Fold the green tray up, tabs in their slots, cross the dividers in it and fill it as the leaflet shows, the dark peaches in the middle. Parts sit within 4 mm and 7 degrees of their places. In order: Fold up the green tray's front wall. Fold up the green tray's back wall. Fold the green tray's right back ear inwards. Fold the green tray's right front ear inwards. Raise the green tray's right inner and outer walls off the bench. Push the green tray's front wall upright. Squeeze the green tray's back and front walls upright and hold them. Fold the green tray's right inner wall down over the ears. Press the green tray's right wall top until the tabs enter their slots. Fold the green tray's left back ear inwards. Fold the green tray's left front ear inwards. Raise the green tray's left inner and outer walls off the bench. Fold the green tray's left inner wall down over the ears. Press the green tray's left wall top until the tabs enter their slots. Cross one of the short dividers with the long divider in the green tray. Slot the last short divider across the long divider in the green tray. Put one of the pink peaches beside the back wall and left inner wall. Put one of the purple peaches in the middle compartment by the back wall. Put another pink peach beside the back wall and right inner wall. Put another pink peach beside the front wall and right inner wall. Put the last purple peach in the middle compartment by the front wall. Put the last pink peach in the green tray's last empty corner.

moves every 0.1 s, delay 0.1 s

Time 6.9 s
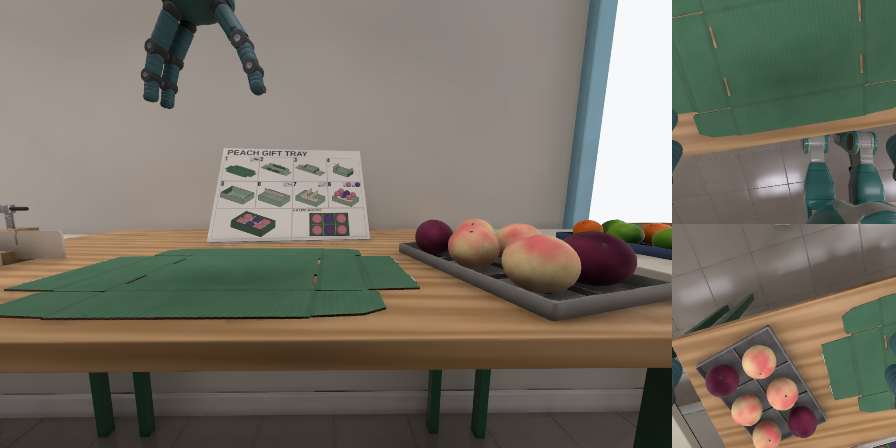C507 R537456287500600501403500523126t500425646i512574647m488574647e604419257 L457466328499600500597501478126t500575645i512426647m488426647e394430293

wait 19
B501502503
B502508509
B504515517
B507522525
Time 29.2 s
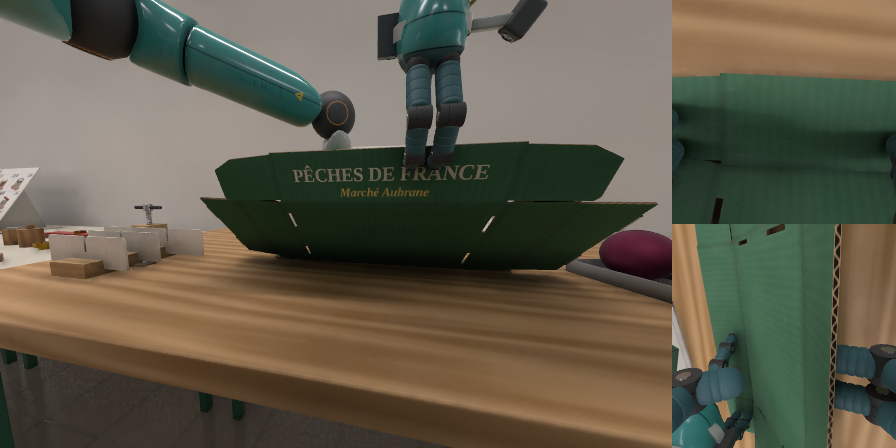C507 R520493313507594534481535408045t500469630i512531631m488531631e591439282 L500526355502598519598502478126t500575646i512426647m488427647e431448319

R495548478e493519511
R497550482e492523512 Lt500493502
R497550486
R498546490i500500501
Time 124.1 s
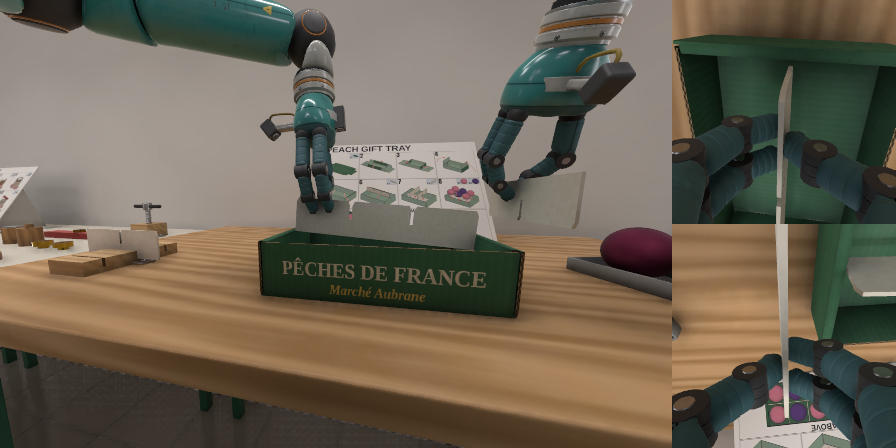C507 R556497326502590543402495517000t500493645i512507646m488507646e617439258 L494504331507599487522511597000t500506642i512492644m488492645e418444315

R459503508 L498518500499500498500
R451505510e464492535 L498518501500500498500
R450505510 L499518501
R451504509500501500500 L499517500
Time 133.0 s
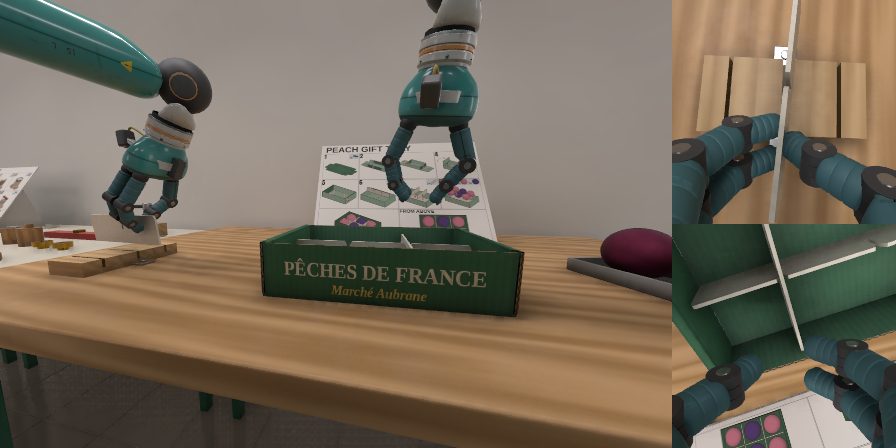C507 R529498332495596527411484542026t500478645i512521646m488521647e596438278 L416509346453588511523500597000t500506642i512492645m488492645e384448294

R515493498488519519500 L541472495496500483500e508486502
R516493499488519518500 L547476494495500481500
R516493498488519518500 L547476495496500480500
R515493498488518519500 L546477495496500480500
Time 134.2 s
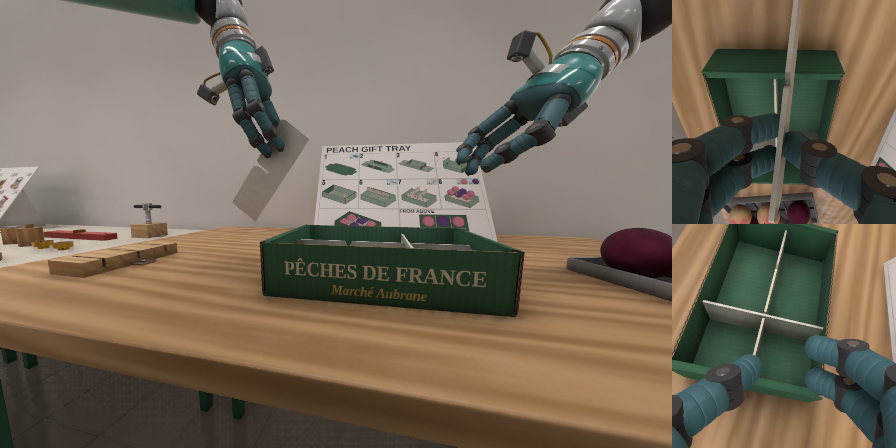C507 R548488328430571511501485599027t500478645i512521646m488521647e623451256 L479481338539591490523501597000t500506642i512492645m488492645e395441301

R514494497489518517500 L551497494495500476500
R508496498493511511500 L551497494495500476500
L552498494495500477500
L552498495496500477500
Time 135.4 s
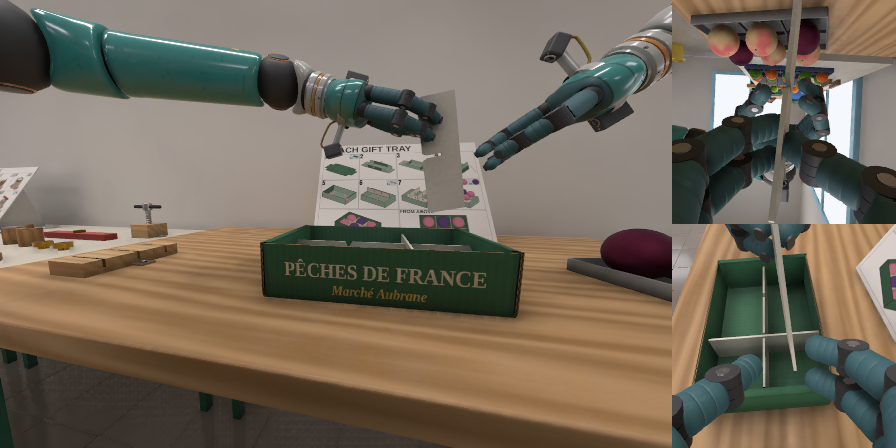C507 R552486327420557518522500598027t500478645i512521646m488521647e629454247 L531477331592534479522500598000t500506642i512492645m488492645e408460315

R487507506503494500500t500505499m500496499
R475512510505489500500t500502500i500498500m500497500
R473514509504491500500t500504500i500496500m500495500
R479513505t500503501
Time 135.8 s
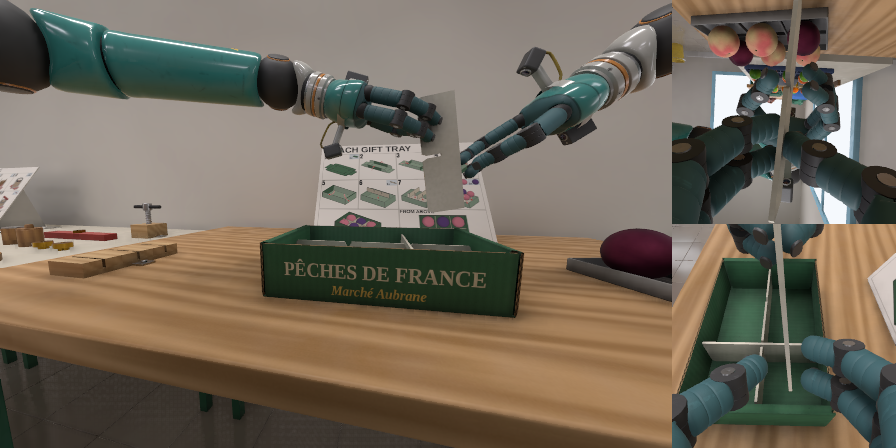C507 R545489330418557512512495599021t500481645i512519646m488518646e626457253 L531477331591535479522500598000t500506642i512492645m488492645e408460315

R489508502i500496500 Li500518491m500517491
Rt500503499m500497499
Rt500511496i500492498m500491497
Rt500503499i500499500m500498500
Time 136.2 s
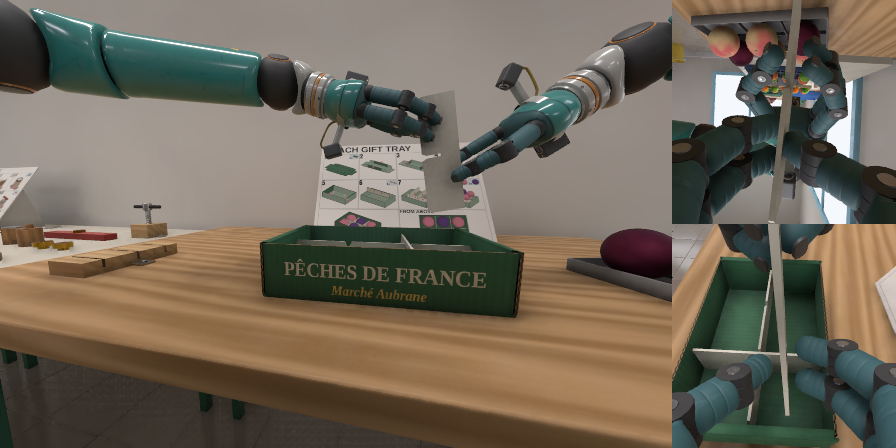C507 R541492331418557512511495599010t500486644i512514646m488513646e624459257 L531477330591535479522500598000t500506642i512492645m488492645e408460315

Rt500509497i500494498m500494498
Rt500500502i500498501m500499501
Rt500500502m500498501
Rt500494503i500499502m500503502
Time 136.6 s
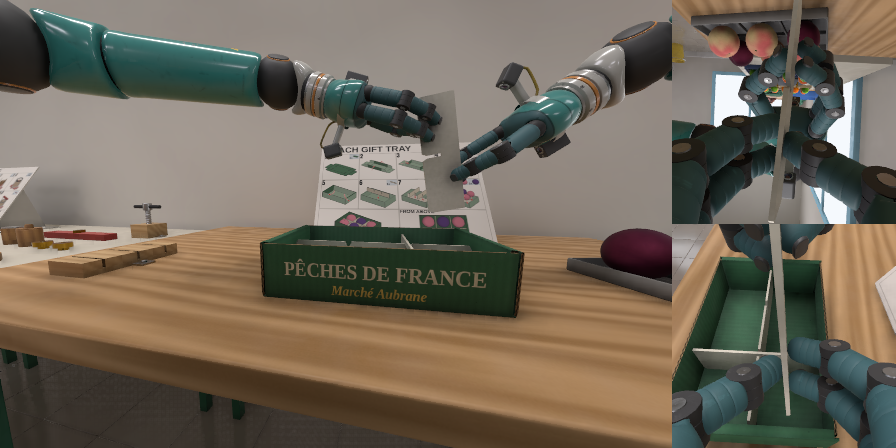C507 R541492331418557512511495599002t500491644i512510645m488510645e624459257 L531477331591535479522500598000t500506642i512492645m488492645e408460315

Rt500495501i500497501
Ri500496500
Ri500495500m500502500
Rt500509496i500494497m500493497
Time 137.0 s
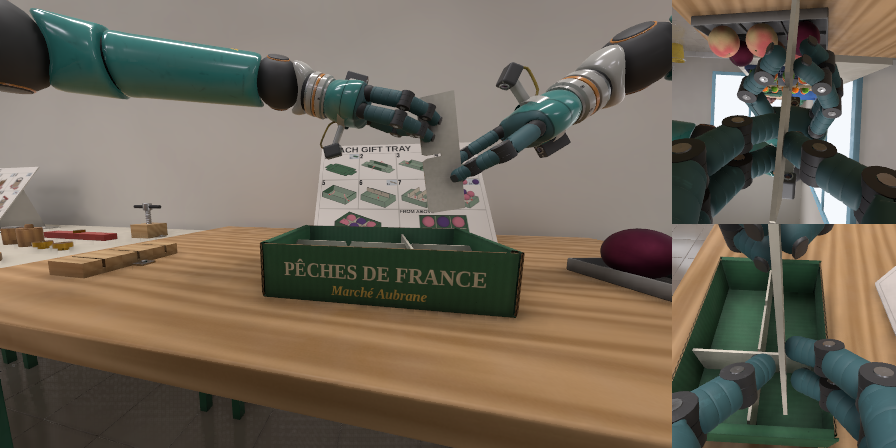C507 R541492331418557512511495599007t500486645i512508647m488512647e624459257 L531477330591535479522500597000t500506642i512492645m488492645e408460315

Rt500519492i500488494m500485494
Rt500527486i500482489m500479490
Rt500522488i500481489
Ri500480489m500484492
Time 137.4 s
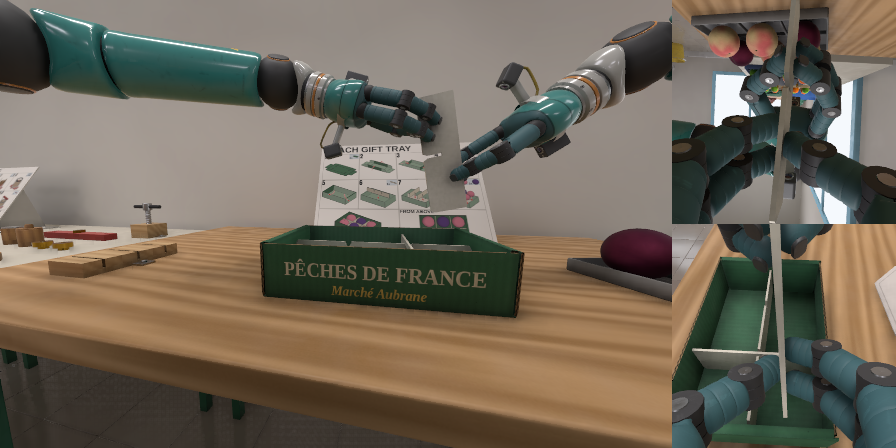C507 R541492331418557512511495599000t500492643i512506646m488506645e624459257 L531477330591535479522500598000t500506642i512492645m488492645e408460315

hold
Lt500482490m500516492
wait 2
Lt500491495i500510496m500508496
Lt500500499i500501500m500501500
Lt500501500i500499500m500499500
Lt500502500i500497500m500497500
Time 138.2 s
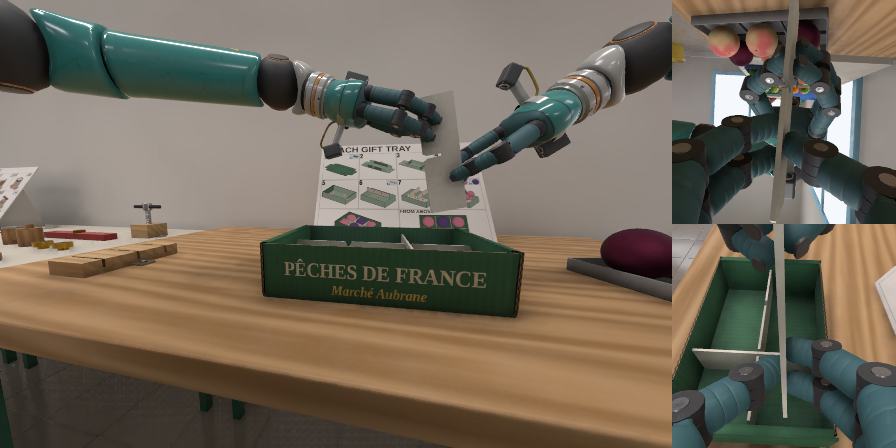C507 R541492331418557512511495599000t500492643i512506646m488506645e624459257 L531477330591535479522500598000t500508643i512491646m488491645e408460315

Lt500503500i500497500m500497500
R499500500
hold
hold
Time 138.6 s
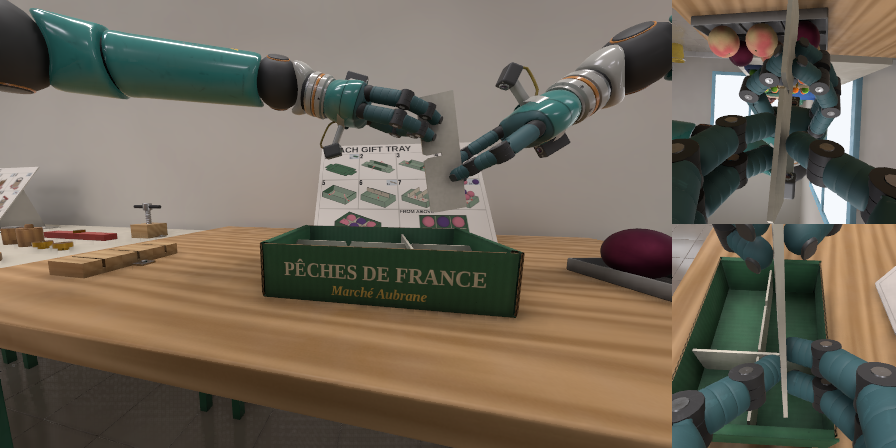C507 R541492331418557512511495599000t500492643i512506646m488506645e624459257 L531477331591535479522500598005t500510643i512488646m488488645e408460315

R504499500502500498500 L490497502501501500500t500501501i500499500m500499500
R511497499507499494500e503492492 L472491505501502501500t500504502i500498500m500497501
R507496500511494489500e499487497 L460491506505506503500i500498500
R493497503512487485500 L460497503511513507500t500504501i500498500
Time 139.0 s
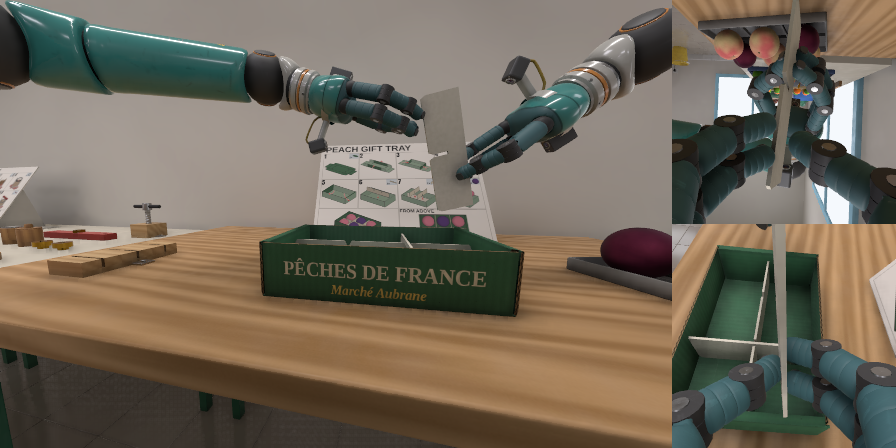C507 R544491331422561515508487599000t500492643i512506646m488506645e625457256 L523475332590536478525499597009t500513644i512487646m488487646e404459313

R483498506513483482500 L463503502515518509500t500503501m500498501
R480499507513482481500 L464506501516520510500i500498501
R479499506513482481500 L465505499516520511500t500502501
R478499505514481481500 L465505499516519511500
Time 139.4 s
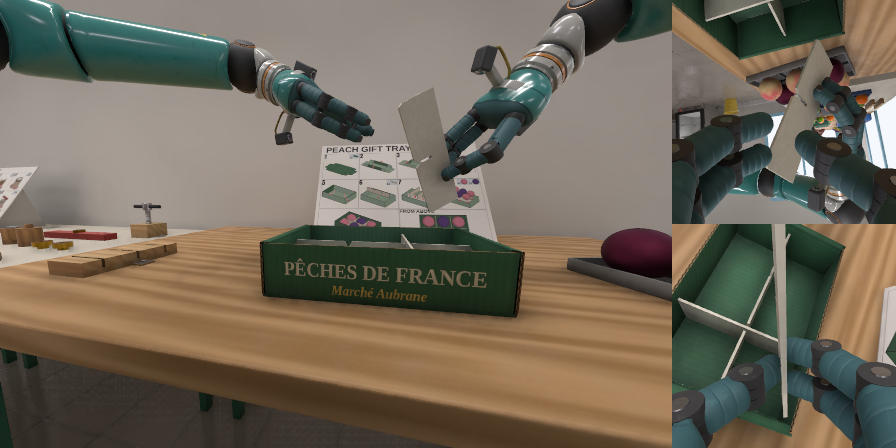C507 R537491333438577510477470593000t500492643i512506646m488506645e618452264 L506477332577554465550483585014t500516645i512485646m488485647e400458310

R478500504514482481500m500483491e473482521 L465506499516519511500
R477502504513482481500e472482519 L464506499516520511500
R476503504513482481500e471484518 L464506499516520511500
R476504504513482481500e469484517 L465505499516519511500
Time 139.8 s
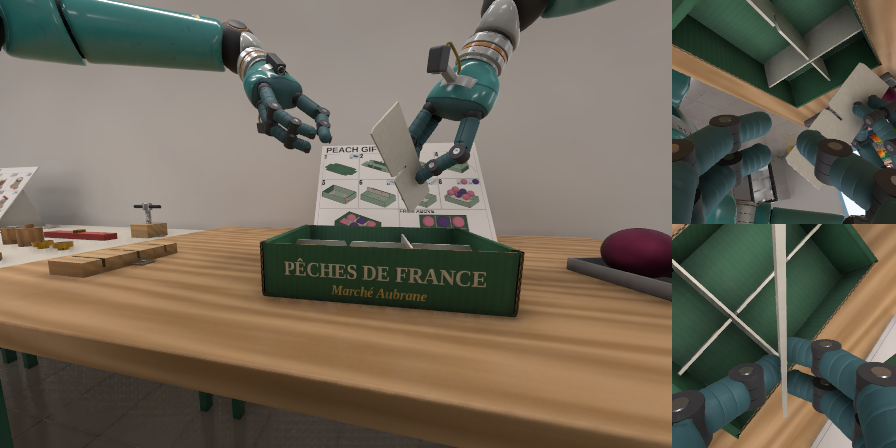C507 R527492335459590513443464574000t500492643i512506646m488506645e607445273 L490479332555574461576475560015t500517646i512484647m488485647e400454309

R476506503514482481500 L465506498516519511500
R475507502514482481500 L465506498516519511500e493489492
R474509501513482481500 L465506498516519511500
R473511500513482481500 L465506498516519511500
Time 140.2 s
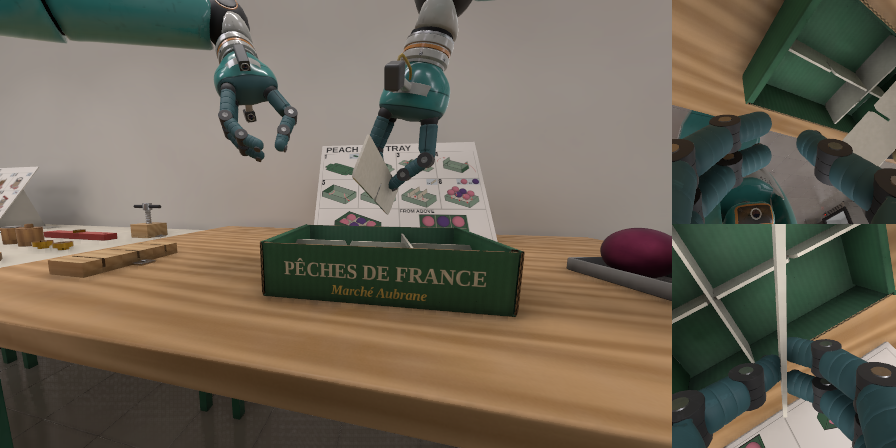C507 R517495337482595524416472547000t500492643i512506646m488506645e593438280 L473482332532590469593477529015t500517646i512484647m488485647e398450307

R472512500514482481500 L465506498516519511500
R473513500514482481500 L465506497516519510500
R479510500510486486500 L465506497516519510500
R490504500504494494500 L465507497516519511500
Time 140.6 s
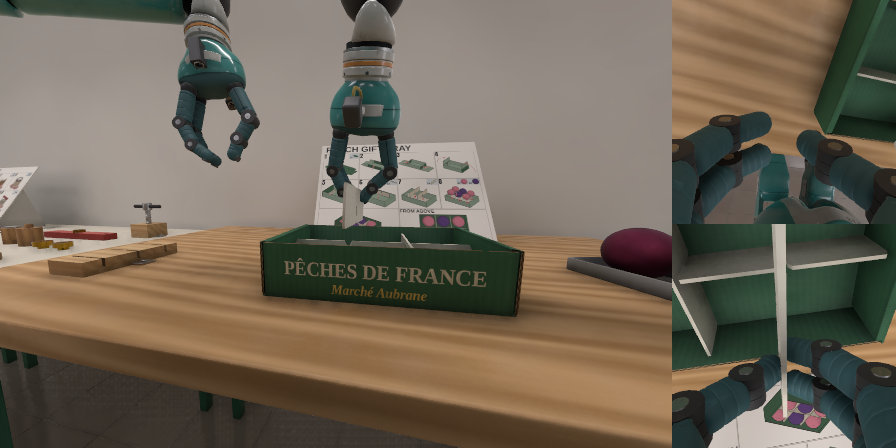C507 R505500337500591541402492518000t500492643i512506646m488506645e577435286 L457485332511599487599489496015t500517646i512484647m488485647e391448301

R499501500501499499500 L473505498512515509500
R501500500 L488502499506507504500
R500500500500500500500 L498501500
hold
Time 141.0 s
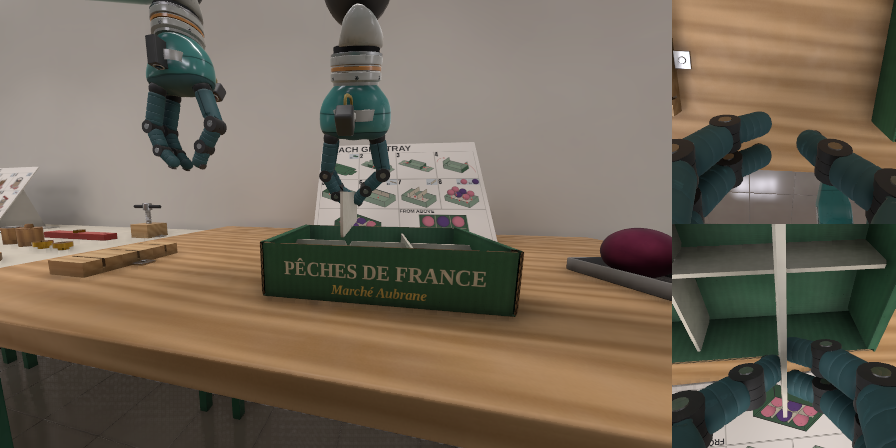C507 R504500337502590543401495515000t500492643i512506646m488506645e573434287 L447487332500600501598500478015t500517646i512484647m488485647e385448295

hold
R497502500498500501500 L500500500
R495503500497500501500
R496504500502500500500e498497499
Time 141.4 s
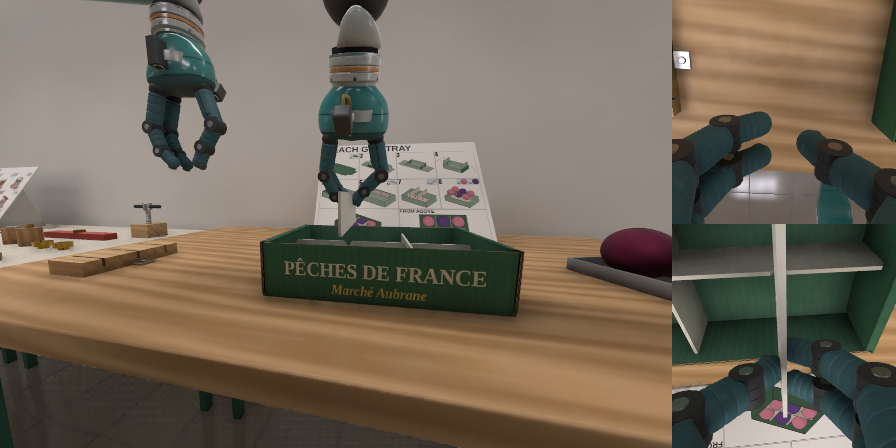C507 R503501337501591541401494516000t500492643i512506646m488506645e573435287 L448487332500600501598500478015t500517646i512484647m488485647e385448295

R499503499508500499500
R500502496
R499503495501500500500
R500506499495500501500
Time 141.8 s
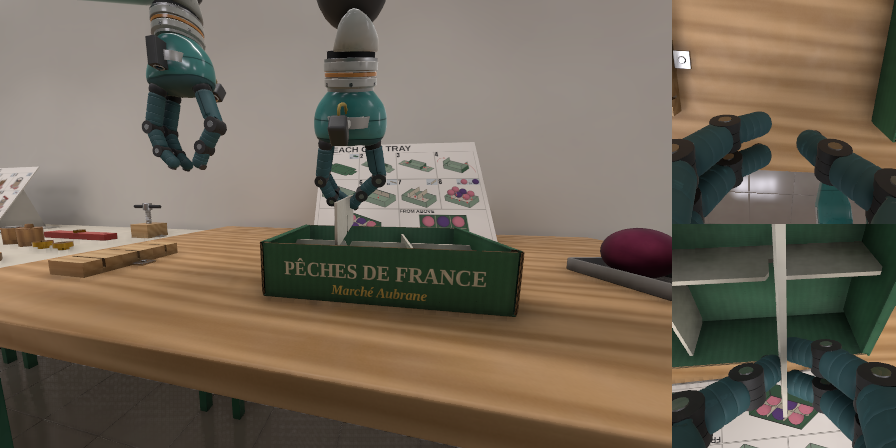C507 R502502336502588547401494515000t500492643i512506646m488506645e572434287 L447487332500600500598500478015t500517646i512484647m488485647e385448295

R501508503491500502500
R501507505494500501500
R500506504498500500500
R500507502
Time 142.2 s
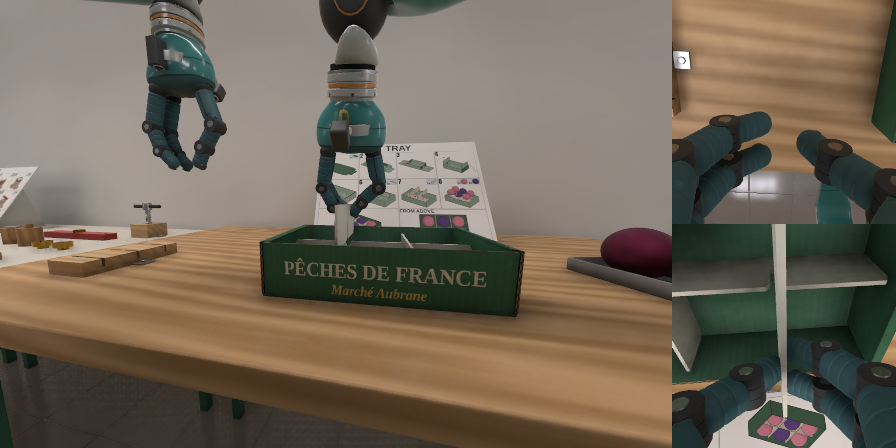C507 R503505337501592539401494516000t500492643i512506646m488506645e572437288 L447487332500600500598500478015t500517646i512484647m488485647e385448295

R500510501
R500515500
R500519500t500520489m500482490
R501515501
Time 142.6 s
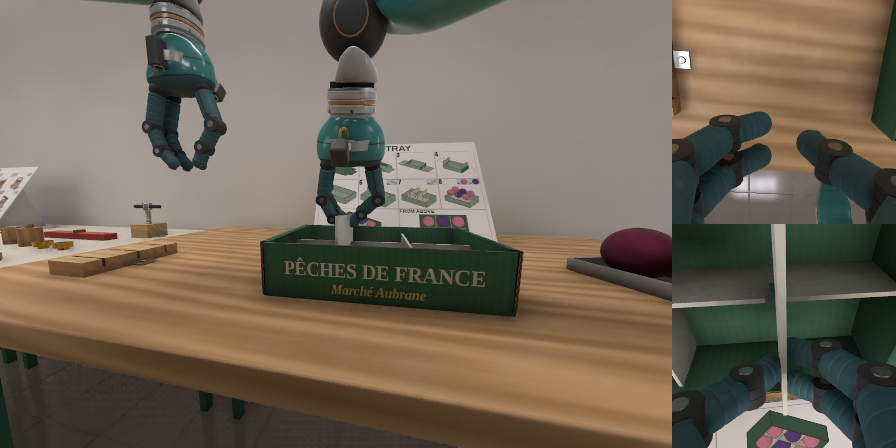C507 R503510337501592539401494516000t500492643i512506645m488506645e572439289 L448487332500600500598500478015t500517646i512484647m488485647e385448295

R501509502
R500509501501500500500e498501501
R500513499502500500500
R500517498502500500500
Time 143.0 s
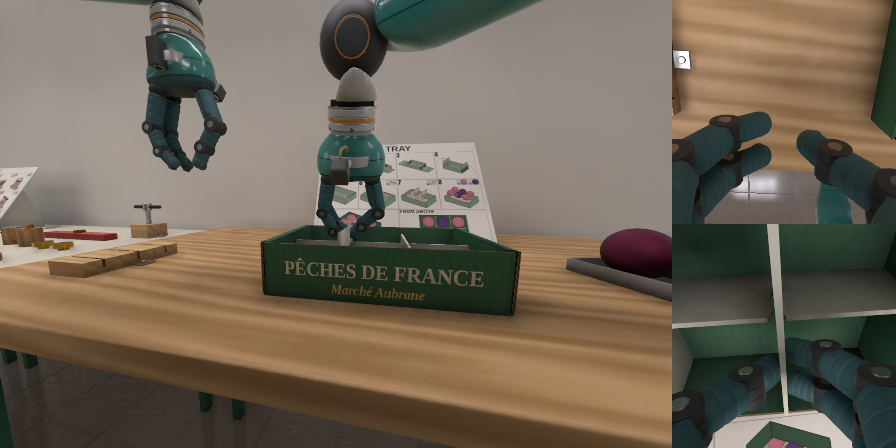C507 R503514338501591540401494516000t500492643i512505645m488506645e571441290 L448487332500600501598500478015t500517646i512484647m488485647e385448295

R500521498501500499500t500522487i500483491m500484492
R499512499
hold
R500505500
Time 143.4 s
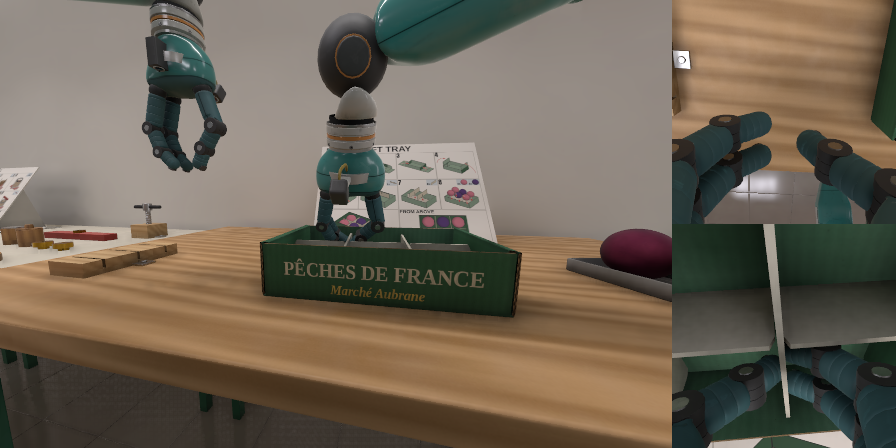C507 R503518337501591542401494515000t500492643i512506645m488506645e571443291 L447487332500600500598500478015t500517646i512484647m488485647e385448295

hold
Rt500516491i500486493m500487494
Rt500506497i500495498m500495498
R500504500t500499500i500501500m500501500
Rt500498500i500502500m500502500
R500502500t500497500i500503500m500503500
R500491501
R500478500i500502500m500502500
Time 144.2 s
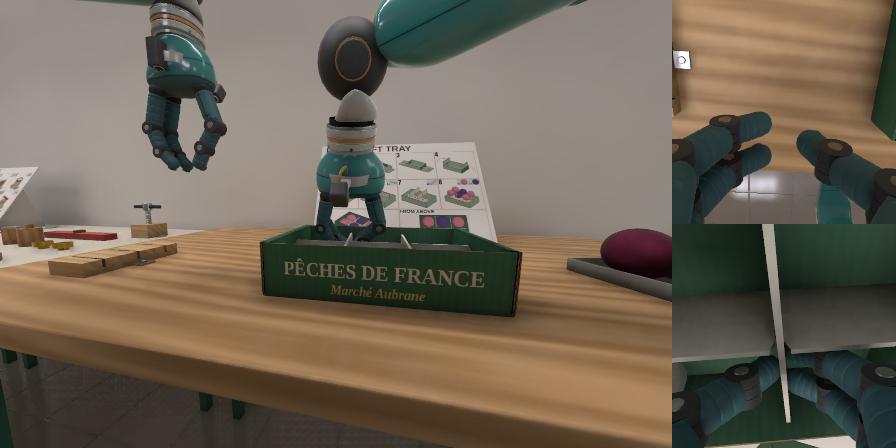C507 R503519337501591542401494515002t500489643i512508645m488509645e571443291 L448487332500600500598500478015t500517646i512484647m488485647e385448295

R501464499i500504500m500502500e504480491
R506456498500498500500t500495501i500508501m500506501e509477488
R523465492497489498500t500485502i500516501m500515501e528484485
R542480486495479496500t500477502i500523501m500523501e547494481
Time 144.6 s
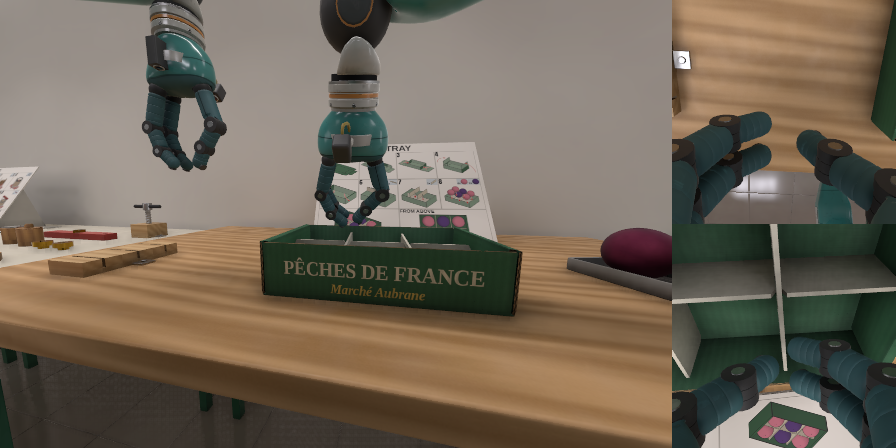C507 R504505337501591542401494514007t500488643i512512645m488512645e573436287 L447487332500600500598500478015t500517646i512484647m488485647e385448295

R553492483494474495500t500472501i500527500m500528501e556502477
R557495481493472494500t500475500i500525500m500526500e555505473
R557496481493472493500t500483500e551507470
R557496481493471494500m500509500e545508468
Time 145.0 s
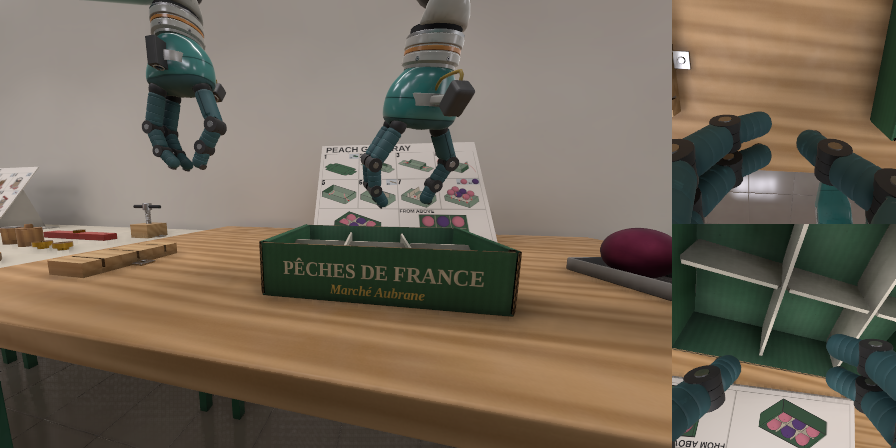C507 R525499329494594533402501478062t500460646i512538647m488539647e596435277 L448487332500600500598500478015t500517646i512484647m488485647e385448295

R557496481493471494500i500504500e541508466
R557496481493472494500e534508467
R556497481493471494500e529507467
R556498481494471494500
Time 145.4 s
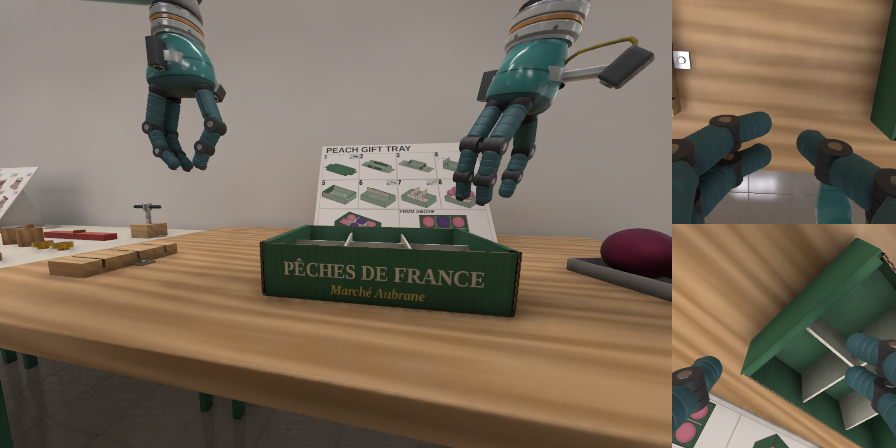C507 R550497321491598520421505439079t500451646i512547647m488548647e615439261 L448487332500600500598500478015t500517646i512484647m488485647e385448295

R557500481494473494500
R558503481494475494500
R558507481495478495500
R558510480496480495500
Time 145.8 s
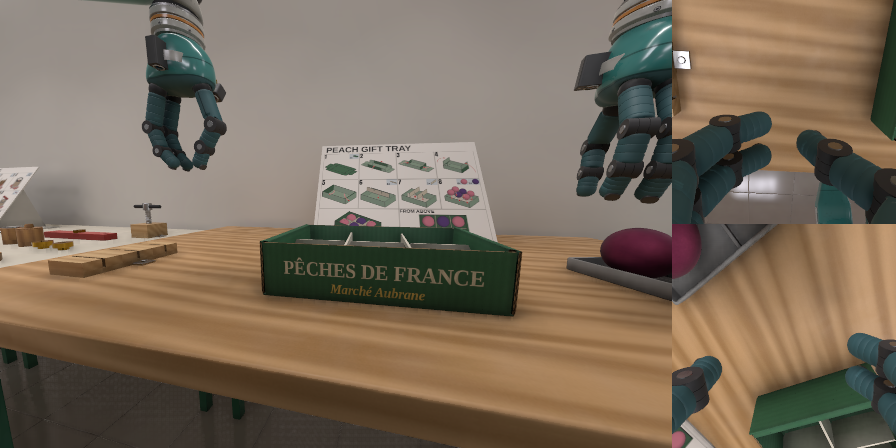C507 R576497312494599508452504412079t500451646i512548647m488548647e625443247 L448487332500600500598500478015t500517646i512484647m488485647e385448295

R559512480496482495500e512505468
R555513482496484496500
R534508488497490498500
R511503496499496499500
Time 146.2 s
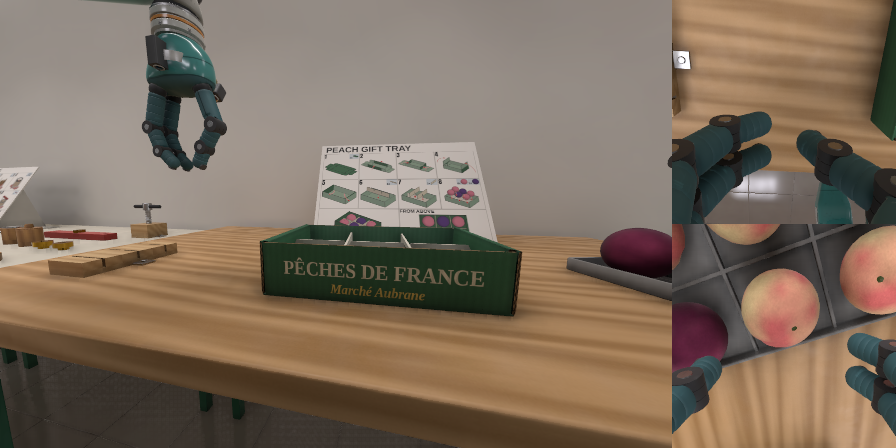C507 R602502303499600501478501403079t500451646i512548647m488548647e631446233 L448487332500600500598500478015t500517646i512484647m488485647e385448295

hold
hold
hold
hold
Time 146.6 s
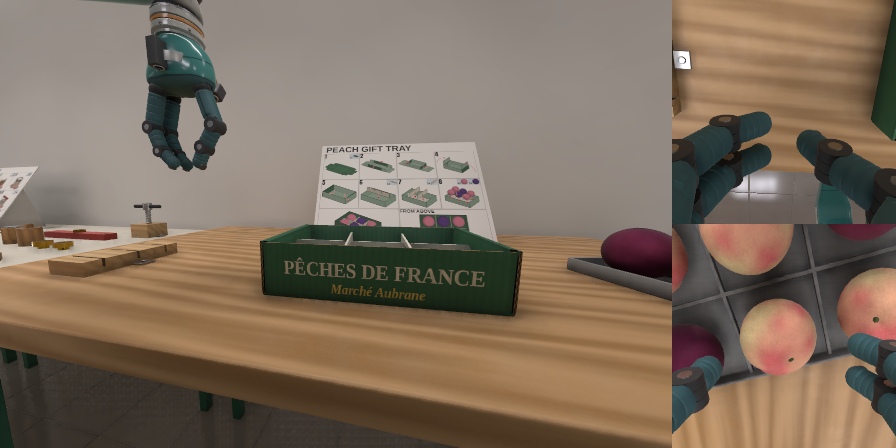C507 R605503302500600500481500402079t500451646i512548647m488548647e632447231 L447487332500600500598500478015t500517646i512484647m488485647e385448295

R499512503
R498524505t500505500i500496500m500496500
R499528504t500504500i500498500m500498500
R499525502t500507500i500495500m500495500
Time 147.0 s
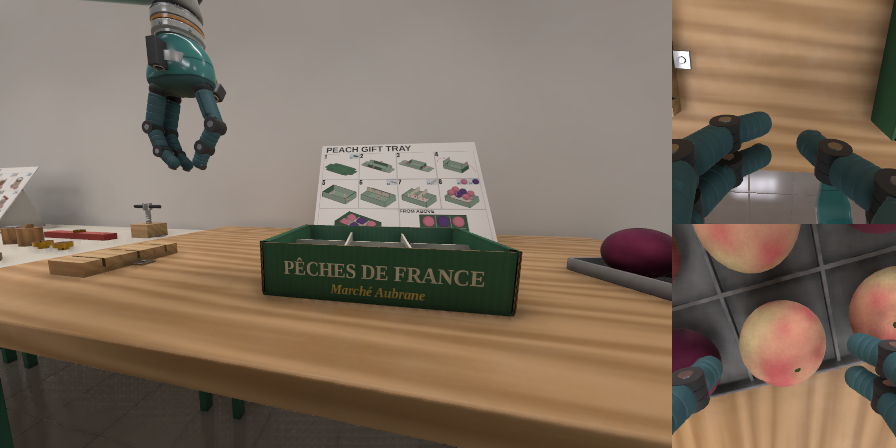C507 R604510303500600500481500402076t500453646i512546647m488546647e632448232 L448487332500600500598500478015t500517646i512484647m488485647e385448295

R500515500t500499500i500499500m500499500
Rt500504500i500495500m500495500
R500500499t500499500i500499500m500499500
Rt500504500i500496500m500496500
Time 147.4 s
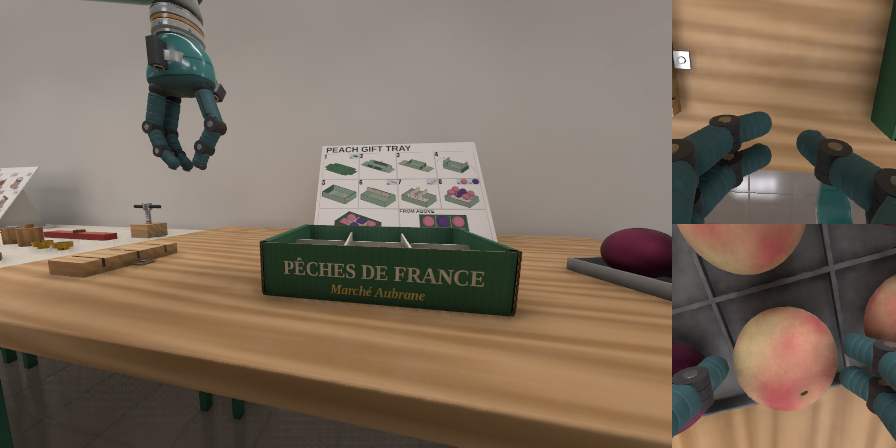C507 R604515304500600500481500402070t500456646i512543647m488543647e632450233 L448487332500600500598500478015t500517646i512484647m488485647e385448295

R500500500t500511500i500489500m500489500
Rt500512500i500488500m500488500
Rt500508500i500493500m500493500
Rt500503499i500499499m500499499
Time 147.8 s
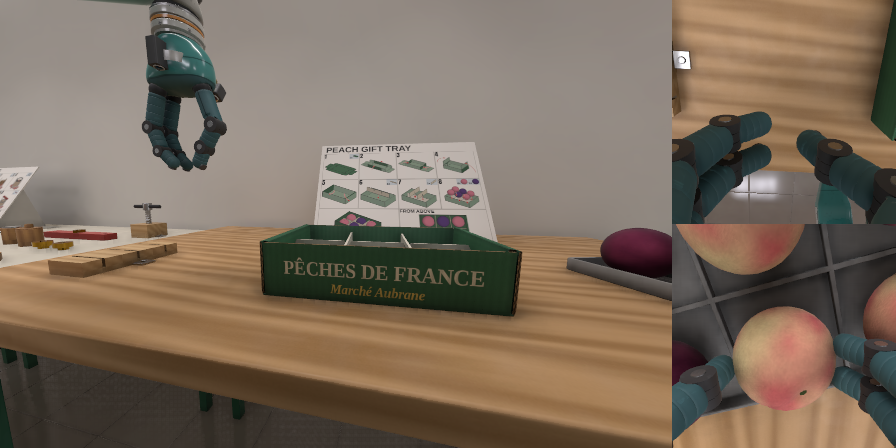C507 R604515304500600500481500402060t500461646i512538647m488538647e632450233 L448487332500600500598500478015t500517646i512484647m488485647e385448295

Rt500507498i500497499m500497499
Rt500510498i500494499m500494499
R500500500i500493499m500493499
Rt500511499i500491499m500491499
Ri500491499m500491499
Ri500491499m500491499
Rt500510498m500491499
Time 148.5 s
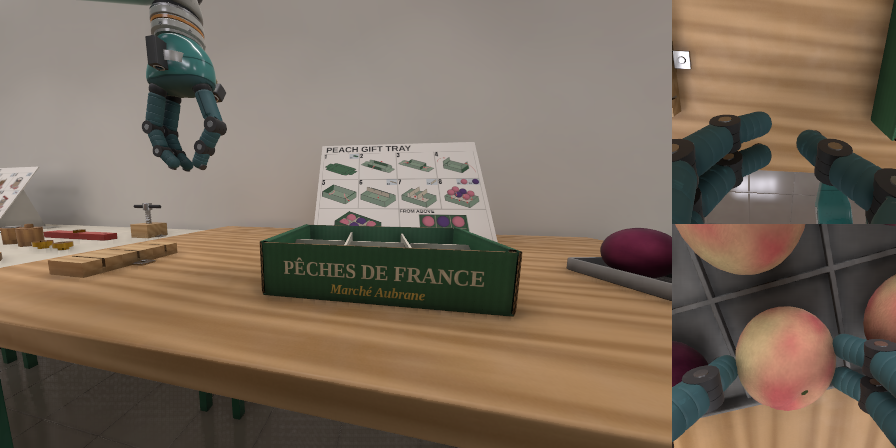C507 R604515304500600500481500402058t500463646i512537647m488538647e632450233 L448487332500600500598500478015t500517646i512484647m488485647e385448295

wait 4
R500499500
hold
hold
R500493500
R500486500
R500478500
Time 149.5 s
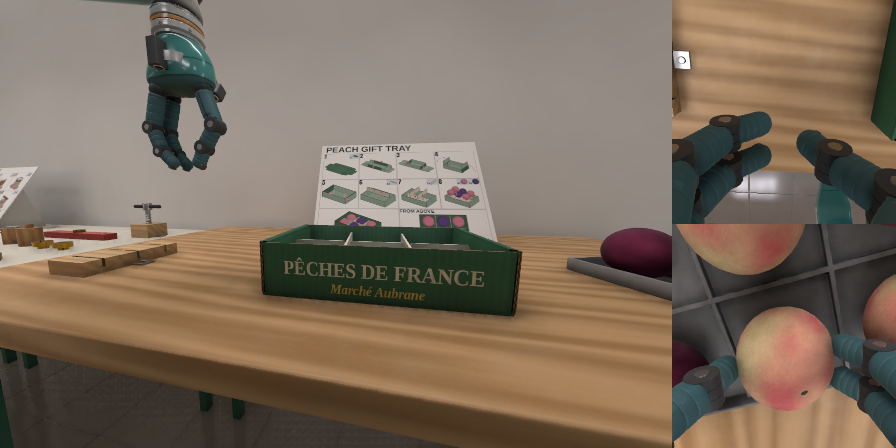C507 R604514304500600500481500402057t500463645i512537647m488537647e632449233 L448487332500600500598500478015t500517646i512484647m488485647e385448295

R499471500
R495464502
R488462504500499500500
R474471510499494500500e491489520
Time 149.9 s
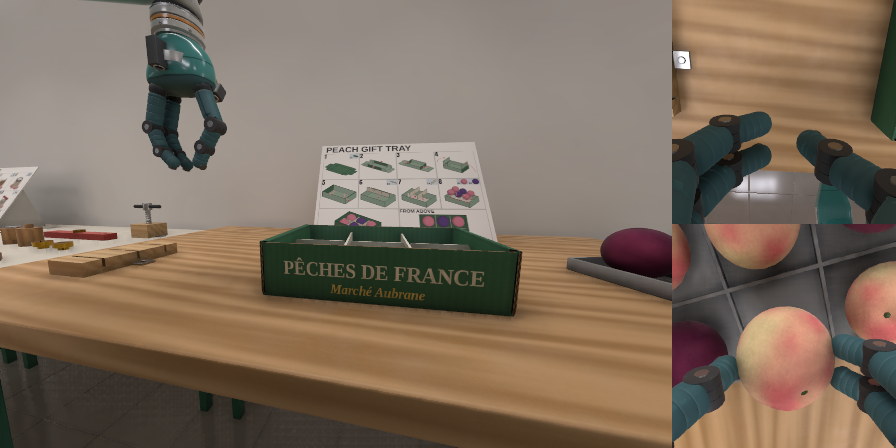C507 R602500304500600500481500402057t500463645i512537647m488537647e631446234 L448487332500600500598500478015t500517646i512484647m488485647e385448295

R460485515499490500500e486488531
R450494518499488499500e483491537
R446497519499488499500e479492541
R444498520499488500500e475493542
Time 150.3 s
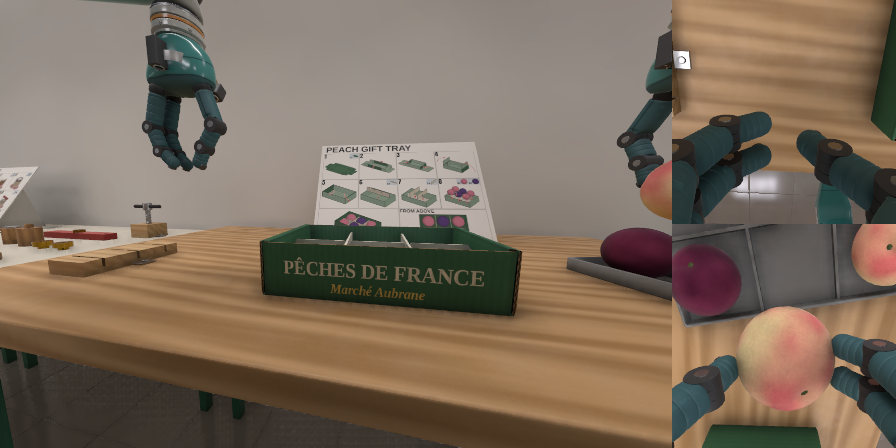C507 R587493310501600499494499400057t500463645i512537647m488537647e626443246 L448487332500600500598500478015t500517646i512484647m488485647e385448295

R444498520500488501500e471493541
R445498520500488500500e468494539
R446498520500488500500e464496539
R445498520499488500500e461498537
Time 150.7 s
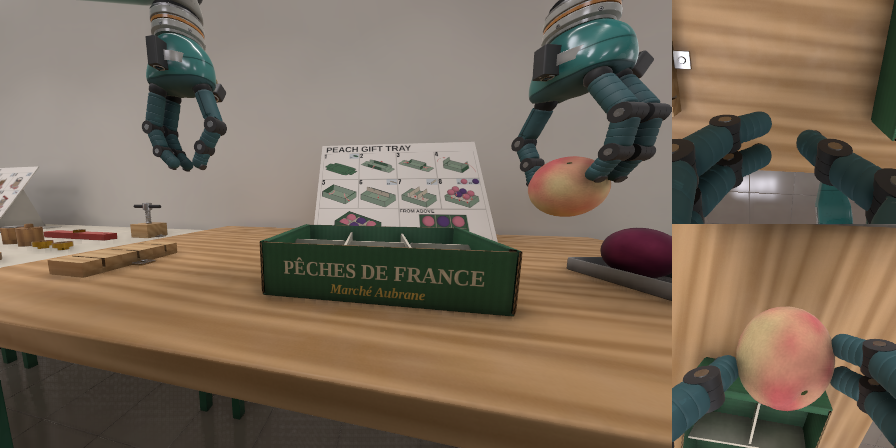C507 R562493318501600498512498401057t500463645i512537647m488537647e613440264 L448487332500600500598500478015t500517646i512484647m488485647e385448295

R445498520499488501500e457498535
R444498520500488501500e455498531
R444498520500488500500e452500528
R445499520500488500500e448503526
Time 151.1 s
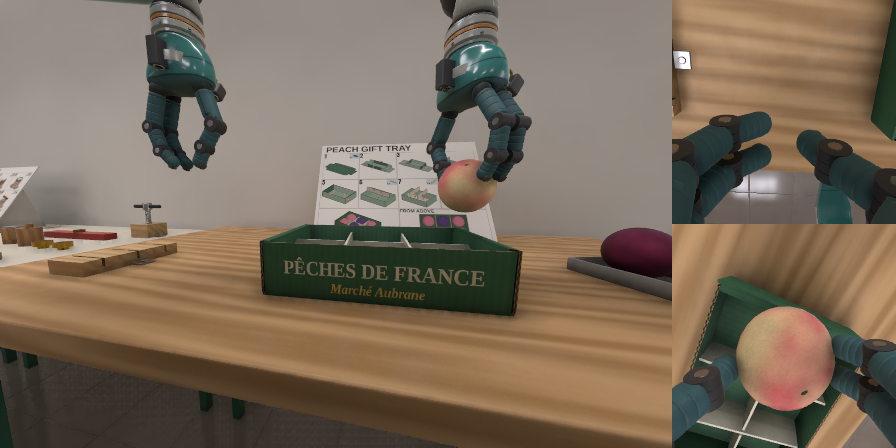C507 R538492327502600497530496405056t500463645i512537647m488537647e594439280 L448487332500600500598500478015t500517646i512484647m488485647e385448295

R446501520500488500500e446505522
R446504519500489500500e443506518
R445506519500491501500e440508514
R446510520500491501500e437513510
